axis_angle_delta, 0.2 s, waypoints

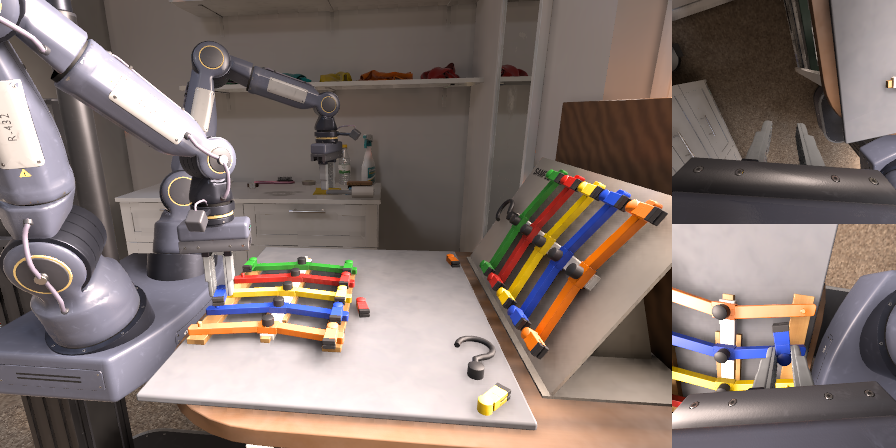R 267 -106 899, 0 -1 -100, -97 -23 0, 17. L 380 430 984, 0 0 -100, -34 -94 0, 30. Base. Camera 544 -708 1190, -12 95 -27, 99 12 -2

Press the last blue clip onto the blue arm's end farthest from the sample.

right position: -1.4 0.8 -0.7; rotation: 0.02 0.00 -1.00 10.2; gripper: 0.0
left position: 0.0 0.0 0.0; rotation: -0.02 -0.09 -1.00 0.6
base: 0.0 0.0 0.0
